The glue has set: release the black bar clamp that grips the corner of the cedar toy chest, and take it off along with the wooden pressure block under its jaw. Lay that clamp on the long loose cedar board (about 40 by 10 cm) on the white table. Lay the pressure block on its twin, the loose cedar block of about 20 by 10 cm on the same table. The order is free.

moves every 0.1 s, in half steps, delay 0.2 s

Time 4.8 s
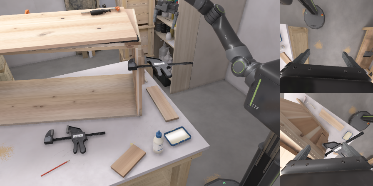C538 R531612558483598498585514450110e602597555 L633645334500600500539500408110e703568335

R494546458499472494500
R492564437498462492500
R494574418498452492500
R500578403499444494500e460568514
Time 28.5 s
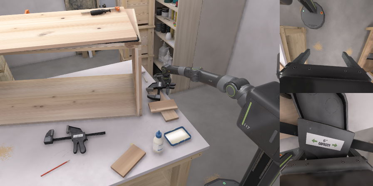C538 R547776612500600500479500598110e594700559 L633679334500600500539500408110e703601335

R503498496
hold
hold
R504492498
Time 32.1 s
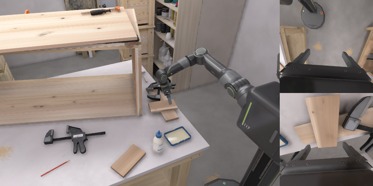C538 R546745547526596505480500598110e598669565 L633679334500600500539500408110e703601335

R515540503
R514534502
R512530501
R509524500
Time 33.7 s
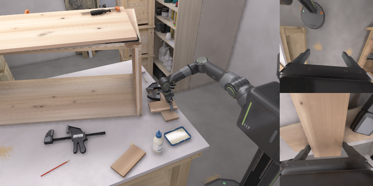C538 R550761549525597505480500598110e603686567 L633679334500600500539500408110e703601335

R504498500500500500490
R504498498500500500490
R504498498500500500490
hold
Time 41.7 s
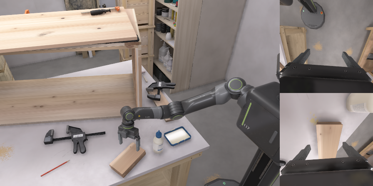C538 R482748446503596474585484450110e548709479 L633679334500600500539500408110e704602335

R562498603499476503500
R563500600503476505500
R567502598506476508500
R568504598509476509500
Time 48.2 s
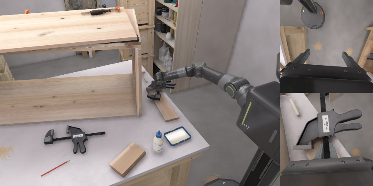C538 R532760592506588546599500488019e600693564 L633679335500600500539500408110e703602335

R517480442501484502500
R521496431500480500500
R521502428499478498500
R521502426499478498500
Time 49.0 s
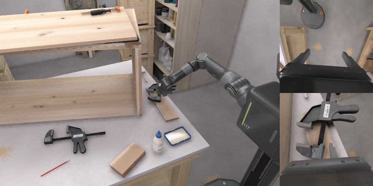C538 R538755569493588547599500514019e604677568 L633679335500600500539500408110e703601335

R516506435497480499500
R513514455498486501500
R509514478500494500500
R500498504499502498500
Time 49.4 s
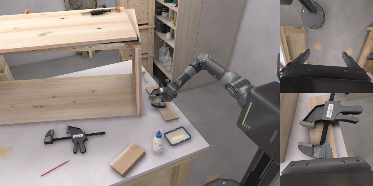C538 R542755553486588545595500530000e604680568 L633679334500600500539500408110e703601335

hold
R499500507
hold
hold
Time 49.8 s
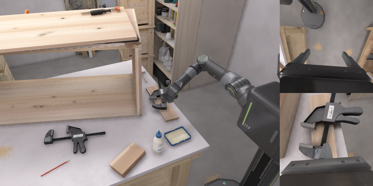C538 R542755551485588545595500531000e605682568 L633679334500600500539500408110e703601335

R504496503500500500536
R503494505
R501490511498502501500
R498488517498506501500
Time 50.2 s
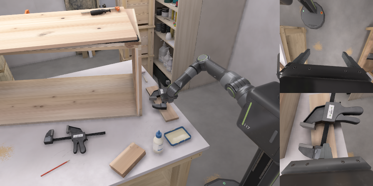C538 R542755551485588545595500531000e605681568 L633679334500600500539500408110e703601335

R495492525497512499500
R493496531496518500500
R492496536494520501500
R492498538493520499500
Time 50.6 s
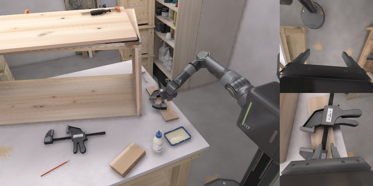C538 R541754555488589544596500526035e603675568 L633679334500600500539500408110e703601335

R493502535495518498500
R495506530496516500500
R498510521497510499500
R500514513500504500500
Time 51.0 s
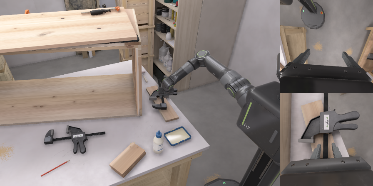C538 R538754564495591542599500512036e602674567 L633679334500600500539500408110e703601335

R501518506500502500500
R503518505
R503516505
R503514505
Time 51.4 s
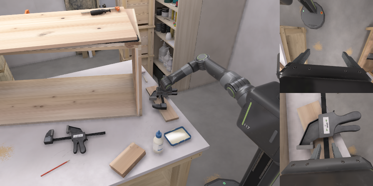C538 R537758567497591540600500506036e604681567 L633679334500600500539500408110e703601335

R502508504
R503504501
hold
hold
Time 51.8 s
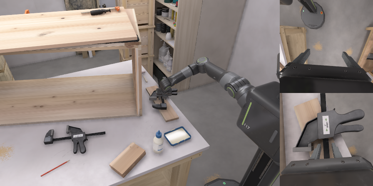C538 R537762568498591540600500506036e604686567 L633679334500600500539500408110e703601335

R502498499500500500464
hold
hold
hold
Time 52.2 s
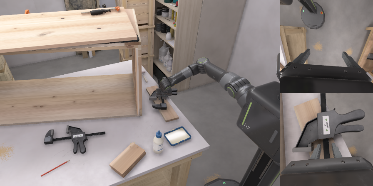C538 R537762568498591541600500506036e605687567 L633679334500600500539500408110e703601335

hold
hold
hold
hold
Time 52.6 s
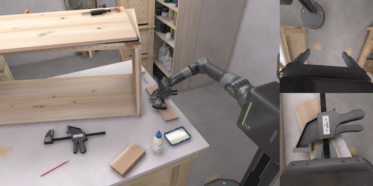C538 R537762569498591541600500506019e604687567 L633679334500600500539500408110e703601335

hold
hold
R504500498
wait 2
R504498498
R504496495501498502500
R507496487501494502500
R509494478500490500500
R510494468500488500500
R512494462500484500500
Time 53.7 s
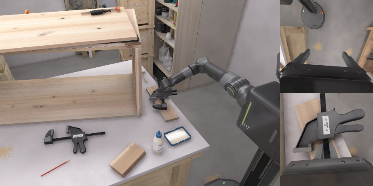C538 R537762568497591541600500507019e605686567 L633679335500600500539500408110e703601335

R512492462500482500500
R512494462500482500500
R512494462500484500500
R511494465498484501500
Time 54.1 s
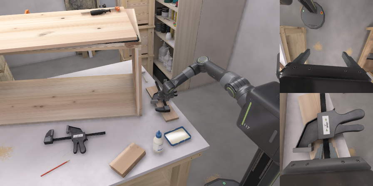C538 R539762561493591540598500518019e606685568 L633679334500600500539500408110e703602335

R509496470498486501500
R508500476500490500500
hold
R503500494
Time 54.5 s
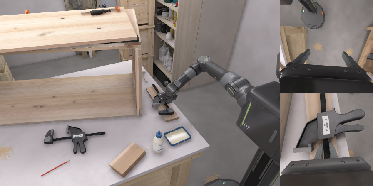C538 R541761553487591539595500532019e606685568 L633679334500600500539500408110e703601335

R504502498498500501500
hold
hold
R504502498498500501517
hold
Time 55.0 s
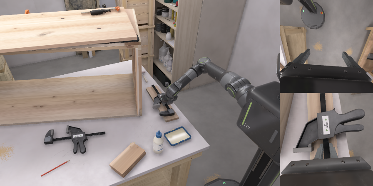C538 R542762552486591539594500533019e607687568 L633679334500600500539500408110e703601335

hold
hold
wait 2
R505500502
R504494500
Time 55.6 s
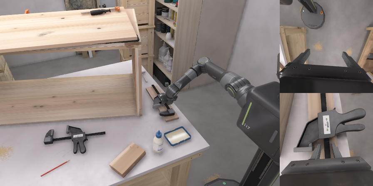C538 R541762551486591539594501534035e607686568 L633679334500600500540500408110e703601335

R505484497
R504466495
R503454489
R500444478502498499500
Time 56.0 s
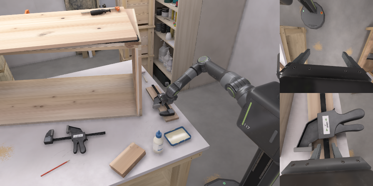C538 R542760551486591538594501533036e606683568 L633679335500600500539500408110e703601335

R495438464504498500540
R490434446504498503540
R488432434502498504540
R493434429500500500540
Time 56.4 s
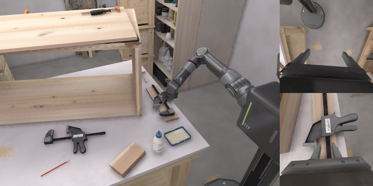C538 R541749546485591540594500534036e600667566 L633679334500600500539500408110e703601335

R499438433496502497540
R502452447496502497540
R503468467497502499537
R503484485
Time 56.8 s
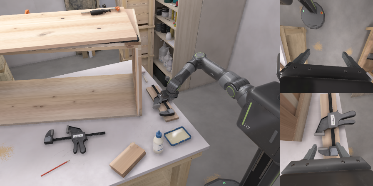C538 R539737533485591540594501535066e595677564 L633679334500600500539500408110e703601335

hold
R504498500
hold
hold
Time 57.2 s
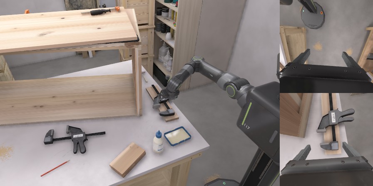C538 R539731527486591538594501534110e593681563 L633679334500600500539500408110e703601335

hold
hold
hold
hold
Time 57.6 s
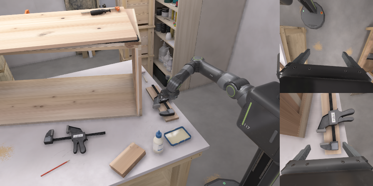C538 R539731527486591538594501534110e592681563 L633679334500600500539500408110e703601335

hold
hold
hold
hold
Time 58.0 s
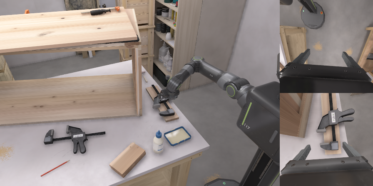C538 R539731527486591538594501534110e592681563 L633679334500600500539500408110e703601335

hold
hold
hold
hold
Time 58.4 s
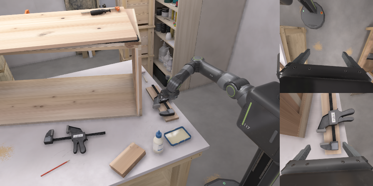C538 R539731527486591538594501534110e592681563 L633679334500600500539500408110e703601335

done
